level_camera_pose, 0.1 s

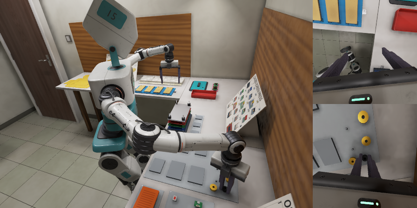R 227 692 445, 0 100 0, 75 0 -66, 18. L 63 536 1261, 0 100 0, 99 0 -13, 122. Base. Camera 1516, -5 50 86, 100 9 0
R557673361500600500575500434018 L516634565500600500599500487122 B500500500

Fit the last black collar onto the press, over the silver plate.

R556664362500600500576500435008
